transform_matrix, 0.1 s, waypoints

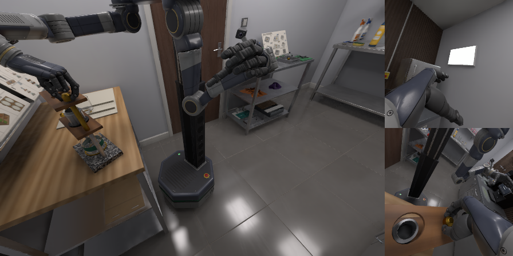R 484 38 1181, 0 0 -100, -89 45 1, 19, tips 15 30 124, 24 62 125, 6 66 125, -10 40 65, -21 39 59. L 239 478 1280, 92 -28 -26, -38 -63 -67, 96, tips 15 12 123, 21 -106 124, 4 -106 125, -13 -107 122, -28 -104 102. Base. Camera 497 667 1385, -53 -58 -62, -71 70 -5
right matrix: -0.446 -0.895 -0.004 0.484 -0.895 0.446 0.003 0.038 0.000 0.005 -1.000 1.181; gripper: 0.019; thumb: 0.015 0.030 0.124; index: 0.024 0.062 0.125; middle: 0.006 0.066 0.125; ring: -0.010 0.040 0.065; little: -0.021 0.039 0.059
left matrix: -0.028 -0.380 0.924 0.239 -0.720 -0.634 -0.282 0.478 0.693 -0.674 -0.257 1.280; gripper: 0.096; thumb: 0.015 0.012 0.123; index: 0.021 -0.106 0.124; middle: 0.004 -0.106 0.125; ring: -0.013 -0.107 0.122; little: -0.028 -0.104 0.102
base: 0.000 0.000 0.000

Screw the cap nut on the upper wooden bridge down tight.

right matrix: -0.636 -0.772 -0.001 0.484 -0.772 0.636 0.002 0.039 -0.001 0.002 -1.000 1.181; gripper: 0.003; thumb: 0.016 0.040 0.121; index: 0.023 0.057 0.123; middle: 0.006 0.059 0.123; ring: -0.010 0.040 0.061; little: -0.020 0.039 0.055
left matrix: -0.031 -0.392 0.919 0.239 -0.717 -0.633 -0.294 0.478 0.697 -0.668 -0.262 1.280
